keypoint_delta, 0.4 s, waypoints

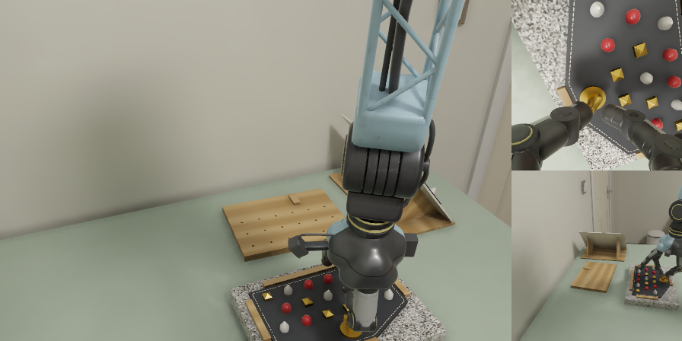R 146 552 520, 1 99 13, 2 -13 99, 8, tips 0 -17 176, 30 99 175, 0 15 178, -30 97 175. Camera 640, 0 52 86, 100 0 0

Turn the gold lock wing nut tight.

R510499504504501492457499493t500495500i500524484m500504500r500526484
